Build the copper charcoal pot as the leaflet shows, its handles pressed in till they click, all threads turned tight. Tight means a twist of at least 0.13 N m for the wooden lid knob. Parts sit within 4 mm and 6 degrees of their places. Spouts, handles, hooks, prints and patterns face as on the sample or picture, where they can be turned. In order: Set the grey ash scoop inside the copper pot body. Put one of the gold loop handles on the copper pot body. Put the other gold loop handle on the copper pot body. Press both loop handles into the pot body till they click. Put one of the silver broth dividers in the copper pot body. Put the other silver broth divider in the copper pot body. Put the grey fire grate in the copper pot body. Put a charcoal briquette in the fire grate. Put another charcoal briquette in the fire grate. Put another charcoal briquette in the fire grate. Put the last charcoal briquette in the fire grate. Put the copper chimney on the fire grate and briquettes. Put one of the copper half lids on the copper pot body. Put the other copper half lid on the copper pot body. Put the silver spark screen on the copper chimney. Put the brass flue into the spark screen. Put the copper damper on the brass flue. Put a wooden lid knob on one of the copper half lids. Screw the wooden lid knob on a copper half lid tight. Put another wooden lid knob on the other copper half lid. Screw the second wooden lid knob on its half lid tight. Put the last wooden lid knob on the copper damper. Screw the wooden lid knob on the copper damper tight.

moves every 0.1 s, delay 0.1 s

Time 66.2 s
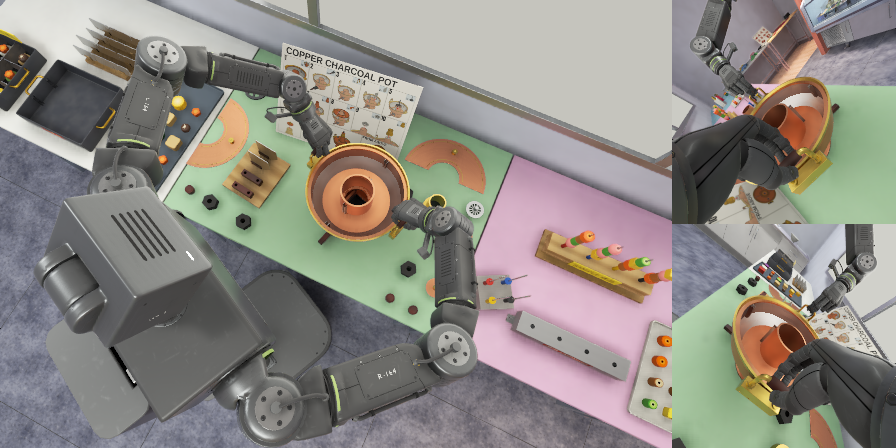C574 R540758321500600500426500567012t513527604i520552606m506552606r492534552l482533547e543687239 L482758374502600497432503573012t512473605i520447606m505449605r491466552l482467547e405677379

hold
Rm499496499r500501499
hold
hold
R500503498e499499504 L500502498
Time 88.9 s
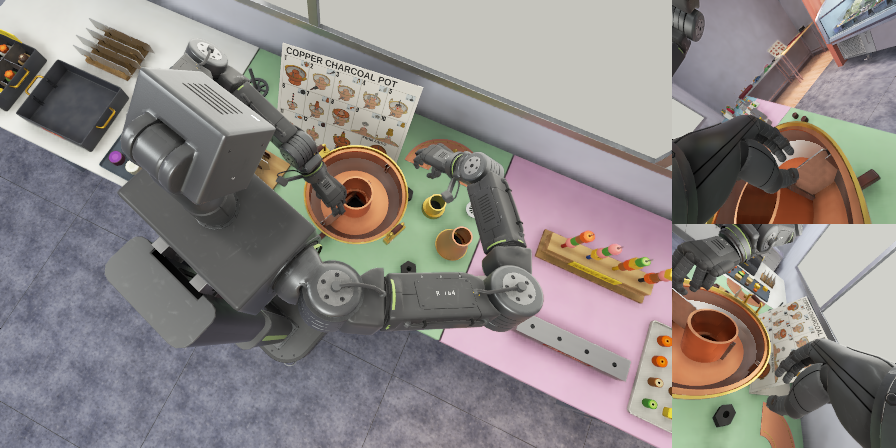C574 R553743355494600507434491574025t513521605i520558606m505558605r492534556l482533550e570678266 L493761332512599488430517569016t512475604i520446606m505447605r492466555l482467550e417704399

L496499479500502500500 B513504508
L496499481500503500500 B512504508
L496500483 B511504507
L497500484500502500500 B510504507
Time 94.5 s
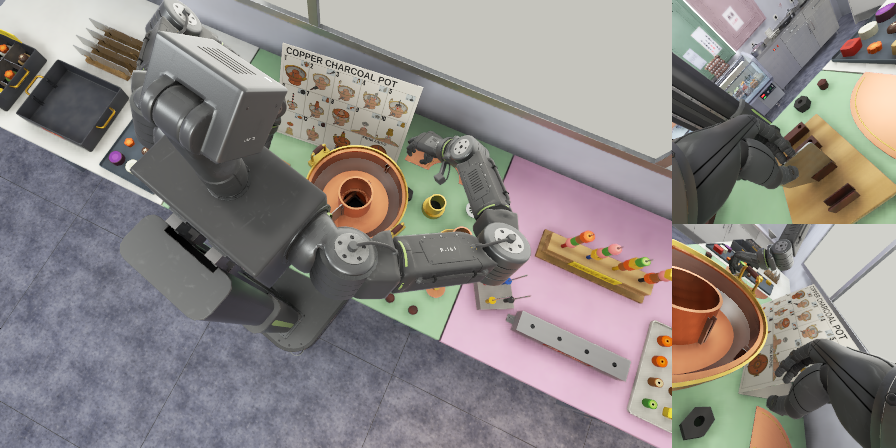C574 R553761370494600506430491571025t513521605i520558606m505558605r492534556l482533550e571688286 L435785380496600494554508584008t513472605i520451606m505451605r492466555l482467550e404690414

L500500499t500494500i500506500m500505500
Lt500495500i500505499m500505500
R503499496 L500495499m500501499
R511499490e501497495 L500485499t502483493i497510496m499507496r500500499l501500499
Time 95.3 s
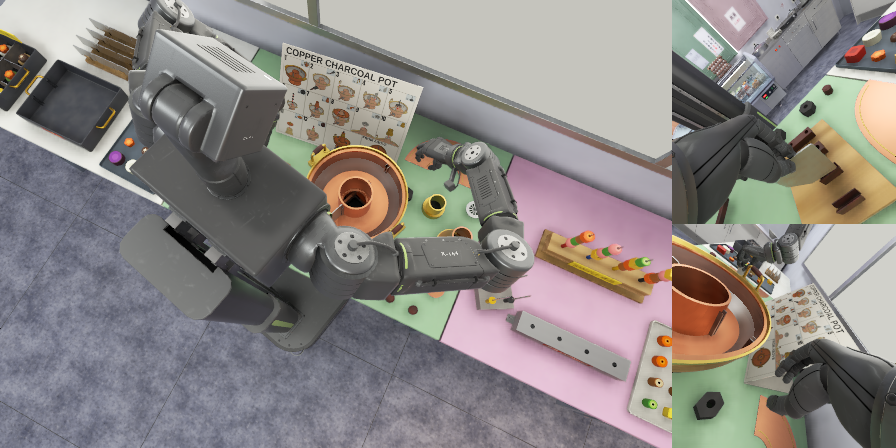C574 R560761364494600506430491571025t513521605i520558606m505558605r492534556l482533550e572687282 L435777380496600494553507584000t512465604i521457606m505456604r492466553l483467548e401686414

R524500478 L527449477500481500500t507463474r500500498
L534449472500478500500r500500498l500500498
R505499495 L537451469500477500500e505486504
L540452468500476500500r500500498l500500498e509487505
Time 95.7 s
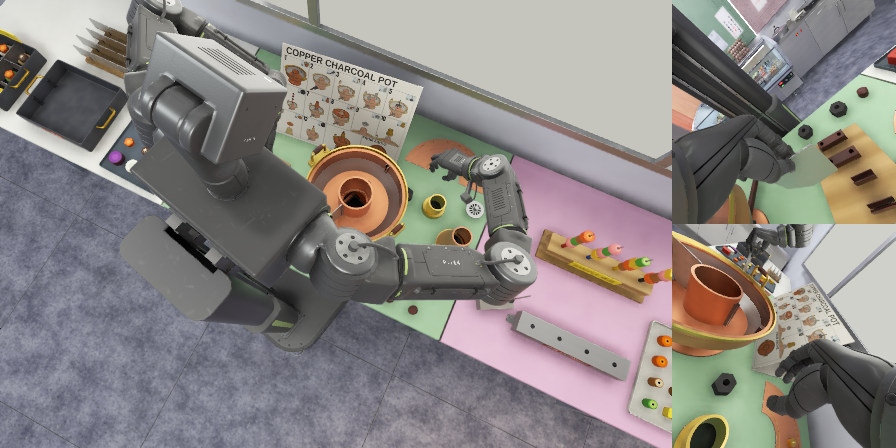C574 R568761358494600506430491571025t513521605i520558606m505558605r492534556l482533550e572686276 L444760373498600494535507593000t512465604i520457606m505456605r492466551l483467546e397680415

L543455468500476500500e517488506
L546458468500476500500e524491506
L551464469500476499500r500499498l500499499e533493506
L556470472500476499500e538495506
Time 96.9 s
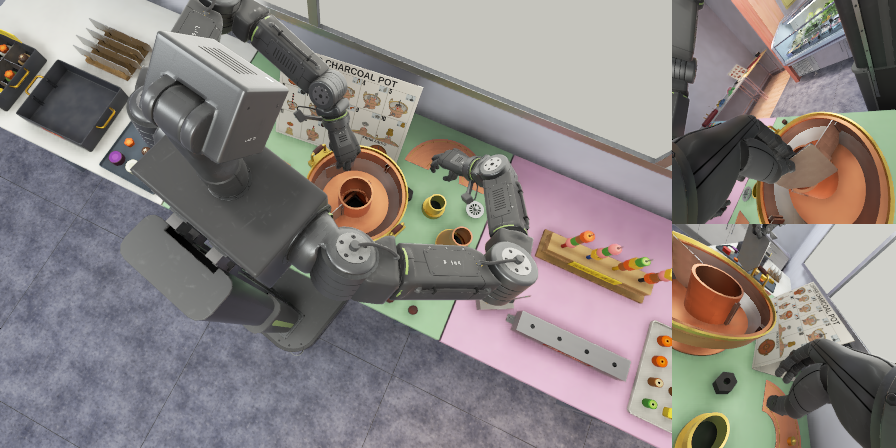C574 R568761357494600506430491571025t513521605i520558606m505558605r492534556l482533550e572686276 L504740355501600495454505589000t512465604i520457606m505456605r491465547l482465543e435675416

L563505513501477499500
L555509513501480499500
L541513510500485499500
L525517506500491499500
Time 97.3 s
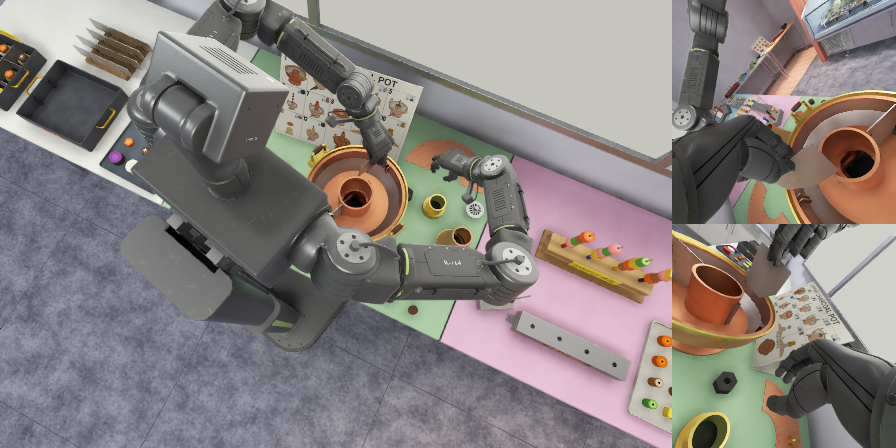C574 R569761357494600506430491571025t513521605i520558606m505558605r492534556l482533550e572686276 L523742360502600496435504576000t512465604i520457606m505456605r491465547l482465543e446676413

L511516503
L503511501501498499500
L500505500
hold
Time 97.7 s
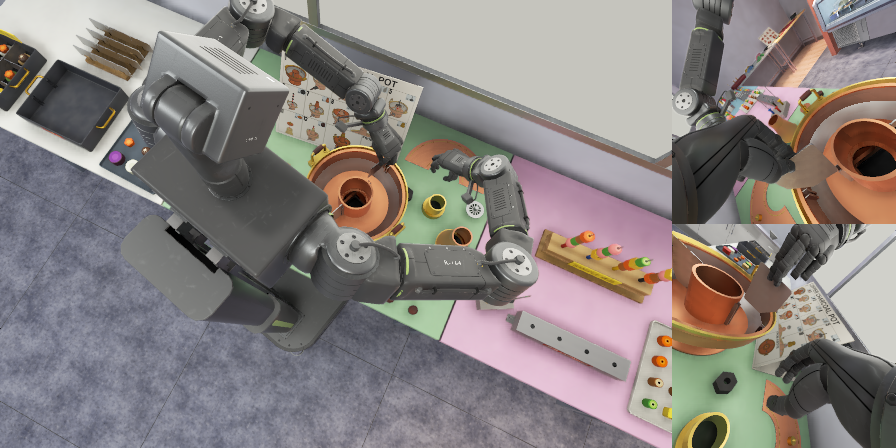C574 R568761357494600506430491571025t513521605i520558606m505558605r492534556l482533550e572686276 L526746360503600496432504574000t512465604i520457606m505456605r491465547l482465543e448679411

hold
hold
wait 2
R497499500 L497499500
R497499501
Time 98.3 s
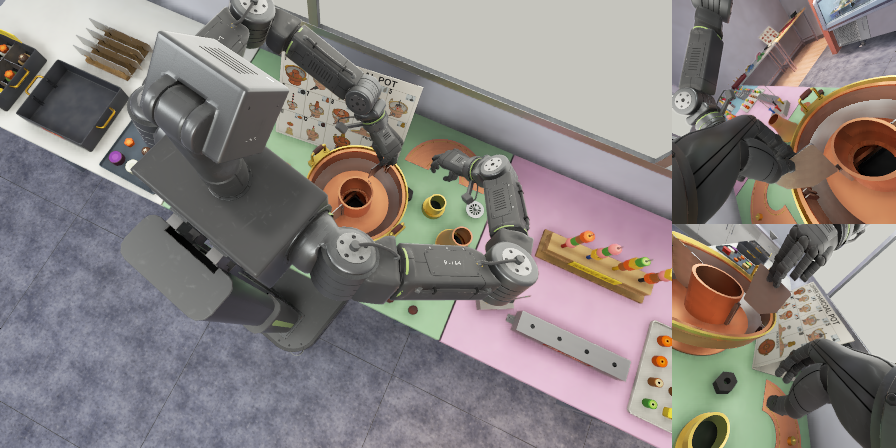C574 R568761357494600506430491571025t513521605i520558606m505558605r492534556l482533550e572686276 L526747360503600497432504573000t512465604i520457606m505456605r491465547l482465543e448679411

hold
hold
L498499500
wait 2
L498499500498499499500
L498500500496497498500t507463475i492523487r500499500
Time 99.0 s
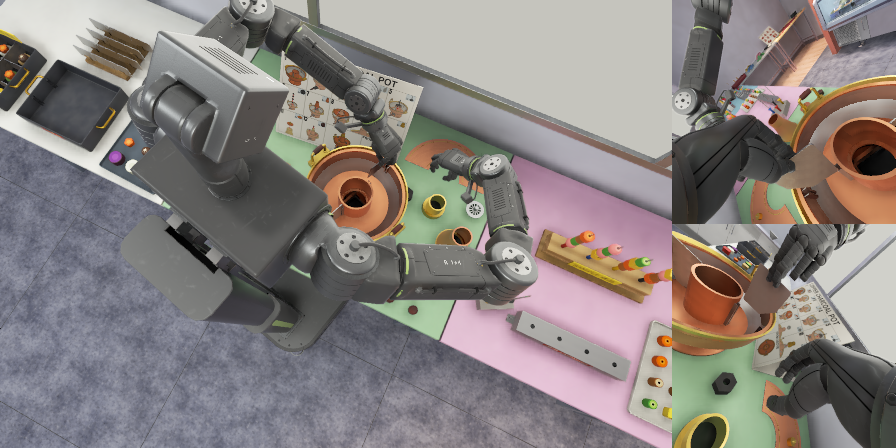C574 R568761358494600506430491571025t513521605i520558606m505558605r492534556l482533550e572686276 L526747360503600497432504573000t512465604i520457606m505456605r491465547l482465543e448679411

L497500501495496497500
L497500501495496497500
L497500501495496497500e492505502
L497501501495497497500
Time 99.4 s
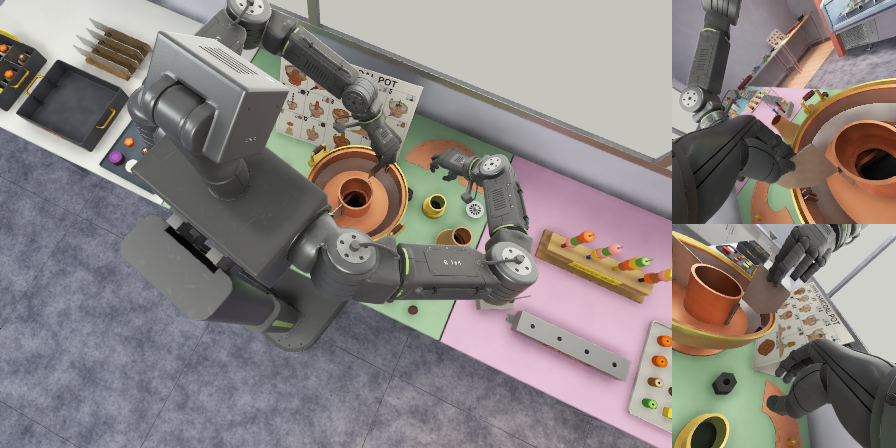C574 R568761358494600506430491571025t513521605i520558606m505558605r492534556l482533550e572686276 L526747361506599492430510570000t512465604i521458606m505456605r491464547l482465543e445681412

L497505500496498498500
L498509500
L498513500
L498515499
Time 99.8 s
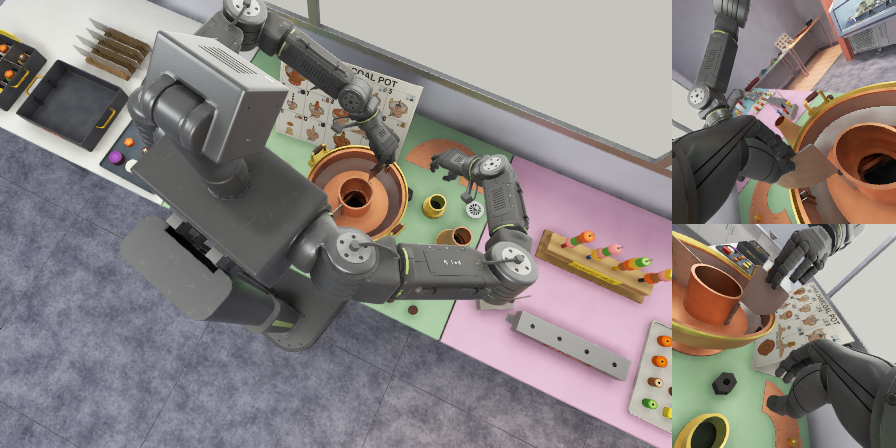C574 R568761358494600506430491571025t513521605i520558606m505558605r492534556l482533550e572686276 L526748361508599488428514568000t512465604i521458606m505456605r491464547l482465543e443683412

L498519499
L498524499
L499528500
L499530499
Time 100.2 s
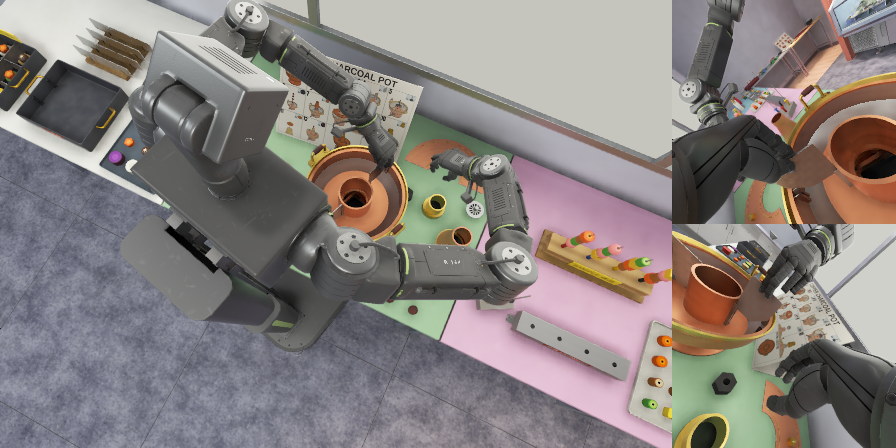C574 R568761358494600506430491571025t513521605i520558606m505558605r492534556l482533550e572686276 L526755361508599487428515568000t512465604i521458606m505456605r491464547l482465543e443687411

L499527500e503517492
L498524500
L498519500
L498515499
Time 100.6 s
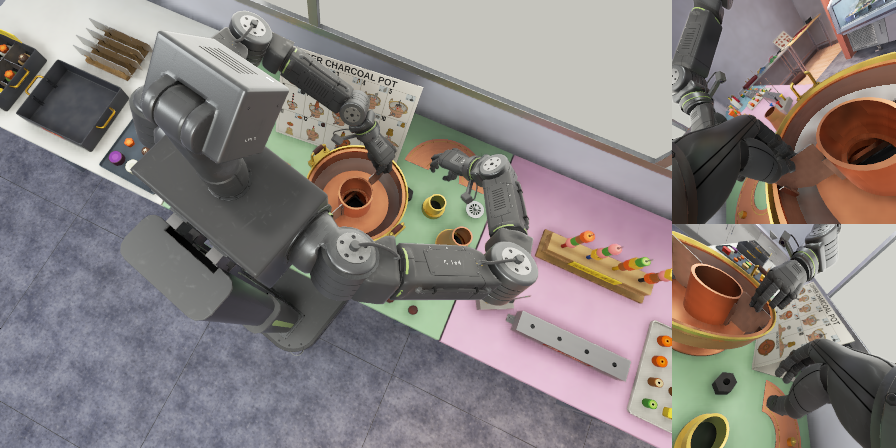C574 R568761358494600506430491571025t513521605i520558606m505558605r492534556l482533550e572686276 L526765361508599487428515568000t512465604i521458606m505456605r491464547l482465543e444694408

hold
hold
hold
hold
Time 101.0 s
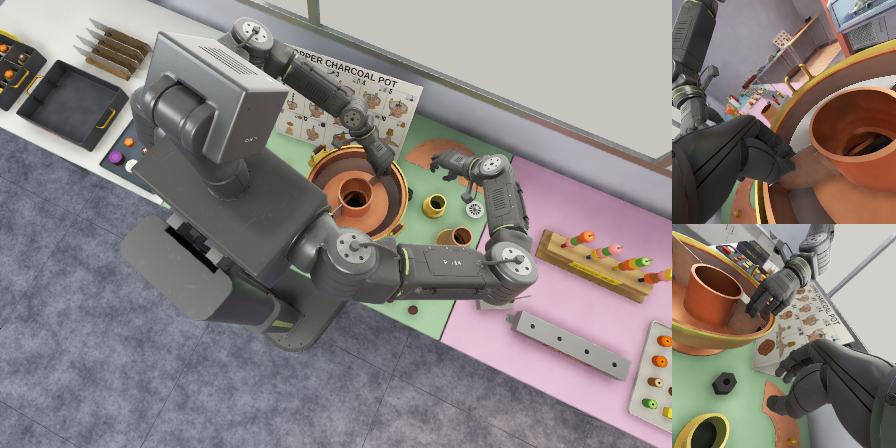C574 R568761358494600506430491571025t513521605i520558606m505558605r492534556l482533550e572686276 L526768361508599487428515568000t512465604i521458606m505456605r491464547l482465543e444696407

Lt503479490i496512494m499510494
Lt499500500i500501500m500501500
Lt500501500i500499500m500499500
L498497501t500501499i499498500m502498500
L497489501t500501499i499498500m501498499
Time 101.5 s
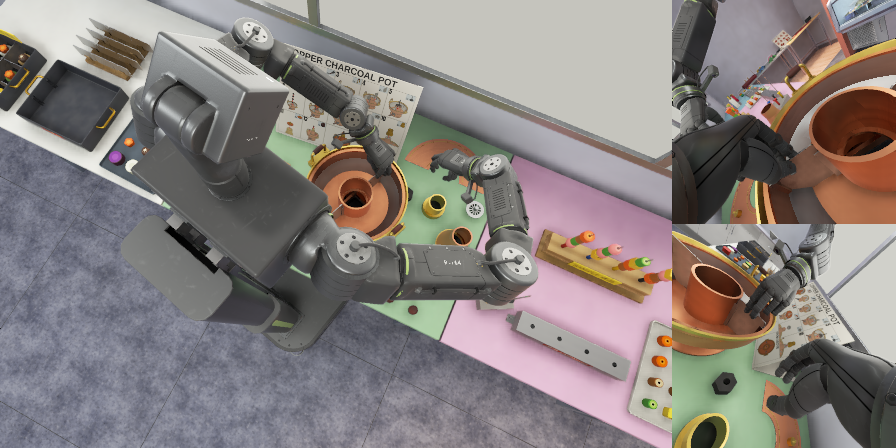C574 R568761358494600506430491571025t513521605i520558606m505558605r492534556l482533550e572686276 L526768361508599488428515568000t512468605i522456606m504455605r491464547l482465543e444696407

L497479503t500502500i499498500m500498500
L497467504t500507500i500489500m500491500r500502502l500500502
L499458507500499500500t501512501i499485499m500486500r500502503l500501503e496472513
L506449513501497500500i499488499m500490500r500502506l500501505e499466513
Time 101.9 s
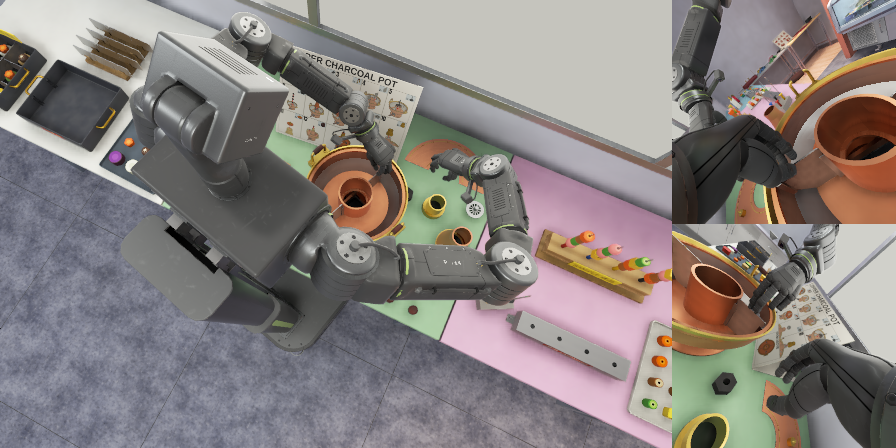C574 R568761358494600506430491571025t513521605i520558606m505558605r492534556l482533550e572686276 L525761362508599488428515568010t512472604i521450606m505449605r491465548l482465544e443690410

L513443519501495500500i499495499e502464511
L517441526501494501500i500499500e501465509
L515442531501493501500r500500502l500500501
L501450540501493501500r500500502l500500501
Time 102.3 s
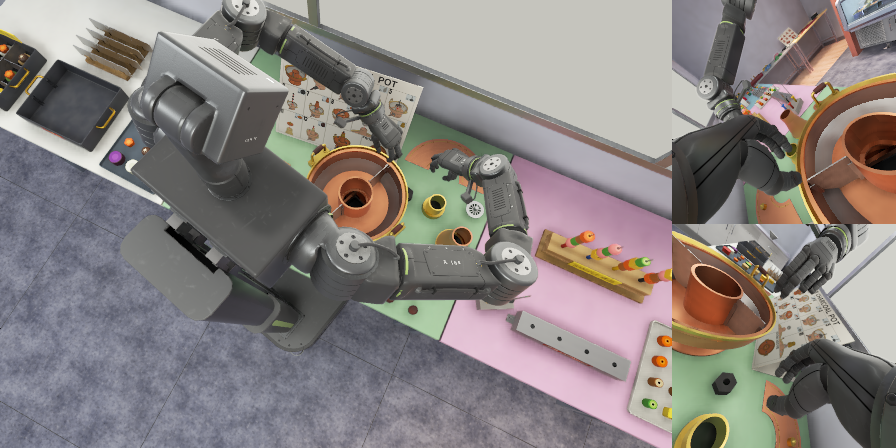C574 R568761358494600506430491571025t513521605i520558606m505558605r492534556l482533550e572686276 L530743369509599489424513564026t513480605i520441605m505441605r491466553l482466548e443678413

L485460547501493501500
L469471553501493501500
L460479555501493501500r500500501l501500501e452489512
L455485554501493501500e447489510
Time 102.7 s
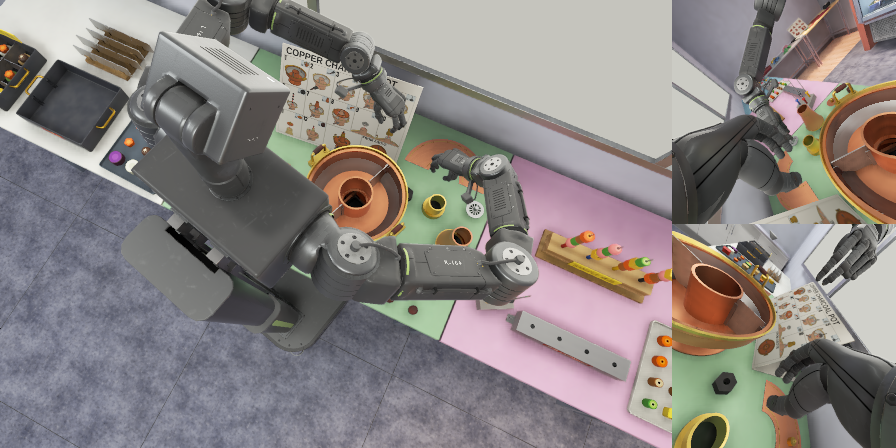C574 R568761358494600506430491571025t513521605i520558606m505558605r492534556l482533550e572686276 L527731382508599491420512559027t513480605i520441605m505441605r492466555l481466549e435673417

L452489552501493501500
L451493551501493501500l500501501
L450494550501493502500
L449497550501493502500e452497497
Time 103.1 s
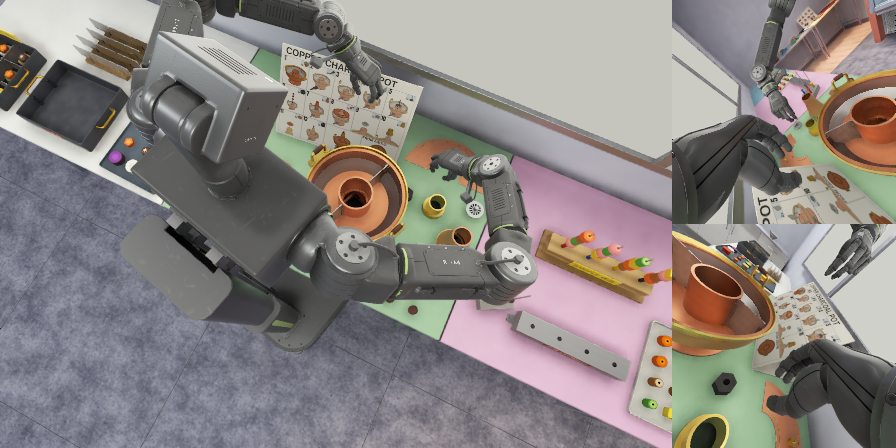C574 R568761358494600506430491571025t513521605i520558606m505558605r492534556l482533550e572687276 L512727399508599493415511552027t513480605i520441605m505441605r492466556l482467550e417670419

L448497550501493502500e455495495
L447498549501493502500
L447499548501493502500
L447500548501493502500
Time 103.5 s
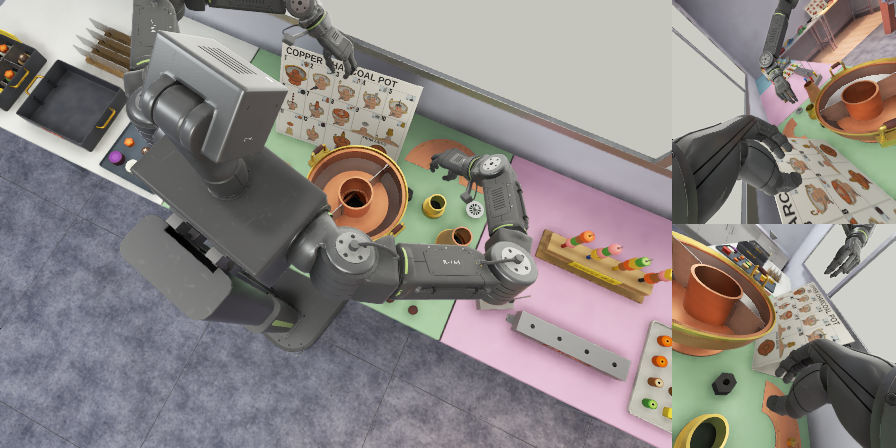C574 R568761358494600506430491571025t513521605i520558606m505558605r492534556l482533550e572686276 L493726418507600494411509544027t513480605i520441605m505441605r492466556l482467551e398669417

L447501548501493502500
L447503547501493502500
L446503547501493501500e474497490
L446505546501493501500
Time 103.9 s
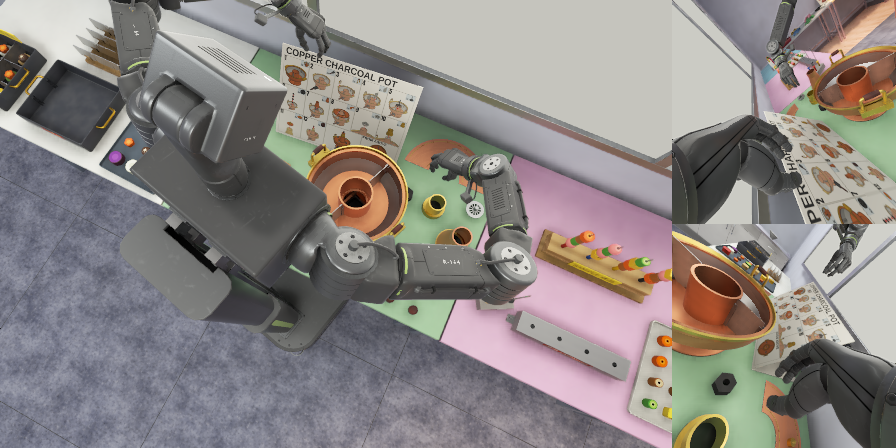C574 R568761358494600506430491571025t513521605i520558606m505558605r492534556l482533550e572686276 L478726432506600496408507538027t513480605i520441605m505441605r492466556l482467551e389670414

L446506545501493502500
L445510543501493502500
L445513542502493502500
L445517540502493502500
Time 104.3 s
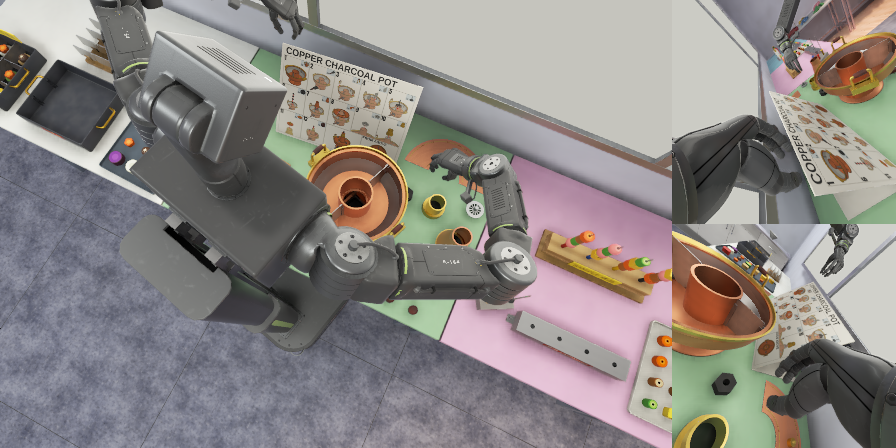C574 R568761358494600506430491571025t513521605i520558606m505558605r492534556l482533550e572686276 L458729449505600497405506529027t513480605i520441605m505441605r492466556l482467551e381670410

L444523536501493502500
L446532528501493502500
L450540519501492502500e497509497
L459550505501492502500
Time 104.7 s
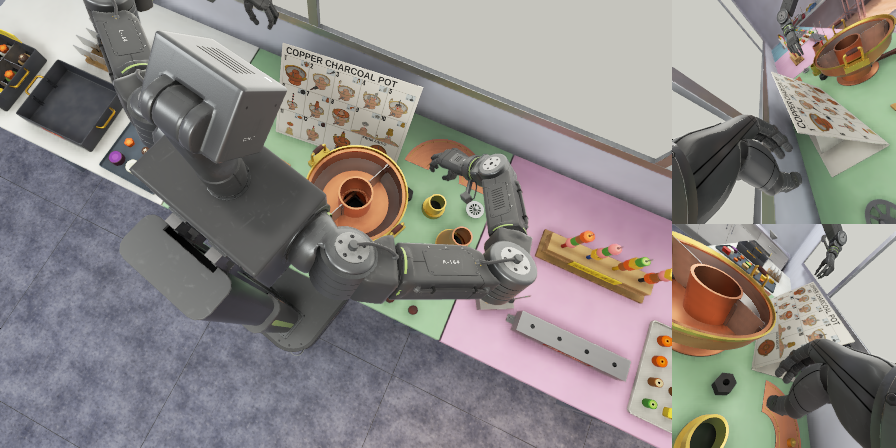C574 R568761358494600506430491571025t513521605i520558606m505558605r492534556l482533550e572686276 L442736460504600498403504523027t513480605i520441605m505441605r492466556l482467551e379672409

L467557493501492502500
L475561484501493502500
L479561480501494502500
L484555482501495502500
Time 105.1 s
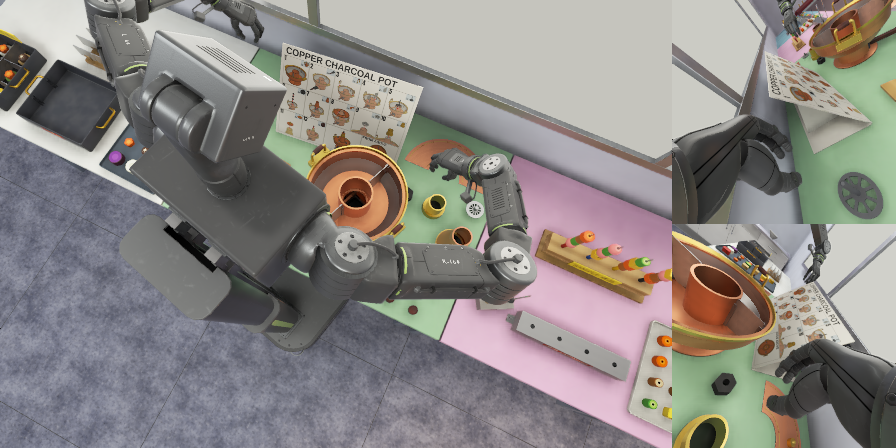C574 R568761358494600506430491571025t513521605i520558606m505558605r492534556l482533550e572686276 L430754460502600499401502514027t513480605i520441605m505441605r492466556l482467551e378676408

L488548486501496501500
L493537491
L497527494
L498516497
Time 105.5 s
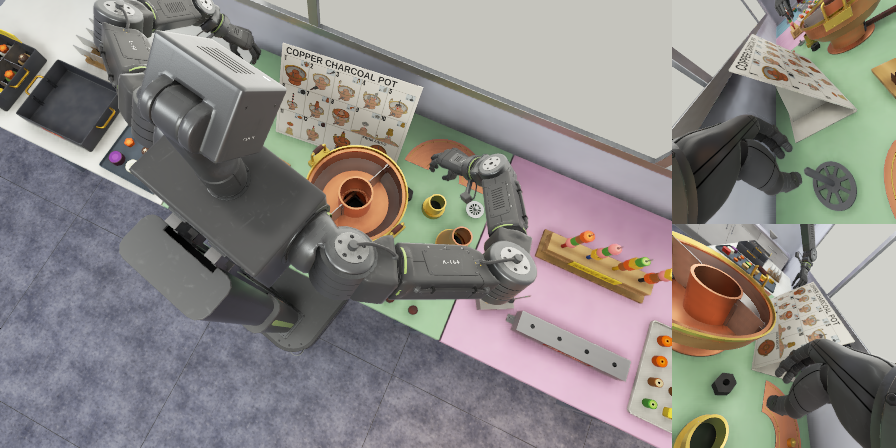C574 R568761358494600506430491571025t513521605i520558606m505558605r492534556l482533550e572686276 L425772455501600499400501509027t513480605i520441605m505441605r492466556l482467551e379684406

hold
hold
hold
hold
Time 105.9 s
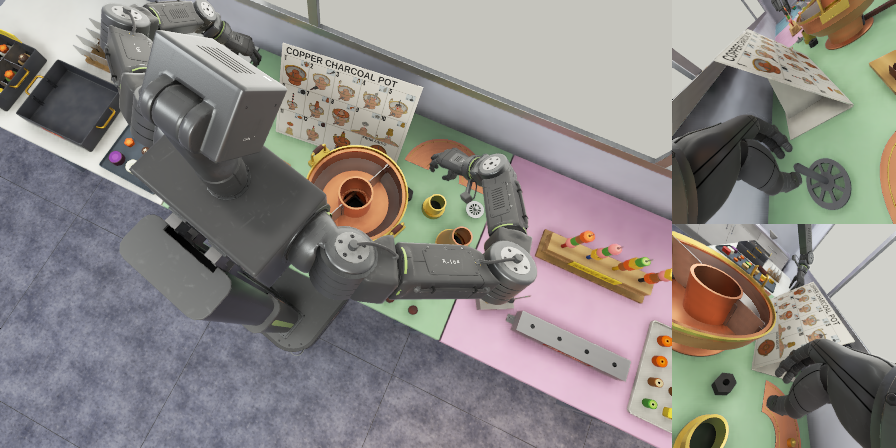C574 R568761358494600506430491571025t513521605i520558606m505558605r492534556l482533550e572686276 L425775455501600499400501509027t513480605i520441605m505441605r492466556l482467551e380685406

hold
hold
L501499498
hold
L501499498
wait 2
